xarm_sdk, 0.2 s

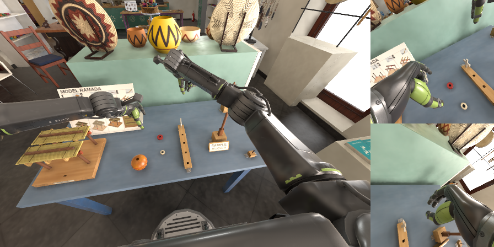R 665 -90 1054, 8 1 -100, 76 -65 5, 16, tips 15 31 124, 24 62 125, 6 62 125, -10 40 66, -21 39 59. L 543 135 990, 0 -26 -97, -100 0 0, 55, tips 15 1 124, 15 -94 125, 7 -44 75, -10 -40 66, -22 -39 59. Base. Head -8 48. Camera 102 -8 1422, 66 -10 -74, -14 -99 0
right.set_servo_cartesian([664.6, -89.6, 1054.3, 177.0, -3.1, 49.7])
right.set_gripper_position(141)
right.move_thumb(15.1, 31.1, 124.1)
right.move_index(23.5, 62.1, 125.2)
right.move_middle(6.0, 62.0, 124.8)
right.move_ring(-9.6, 40.2, 66.0)
right.move_little(-21.2, 39.1, 59.4)
left.set_servo_cartesian([543.2, 135.3, 990.4, -179.9, -15.2, -89.8])
left.set_gripper_position(489)
left.move_thumb(15.3, 1.4, 124.5)
left.move_index(14.8, -93.6, 125.3)
left.move_middle(6.5, -43.9, 74.7)
left.move_ring(-9.7, -39.8, 66.1)
left.move_little(-21.7, -38.9, 59.3)
base.move(0.0, 0.0, 0.0)
head.move(-8.1, 47.7)

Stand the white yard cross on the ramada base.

right.set_servo_cartesian([665.4, -90.9, 1053.7, 177.0, -3.1, 49.6])
right.set_gripper_position(145)
right.move_thumb(15.1, 31.2, 124.1)
right.move_index(23.3, 62.9, 125.3)
right.move_middle(5.9, 62.0, 124.8)
right.move_ring(-9.6, 40.8, 65.8)
right.move_little(-21.0, 39.1, 59.3)
left.set_servo_cartesian([568.9, 91.7, 971.1, -179.7, -15.2, -89.7])
left.set_gripper_position(362)
left.move_thumb(15.3, -10.6, 124.3)
left.move_index(14.9, -81.3, 125.2)
left.move_middle(5.9, -43.7, 75.3)
left.move_little(-21.2, -39.0, 58.5)
base.move(0.0, 0.1, 0.0)
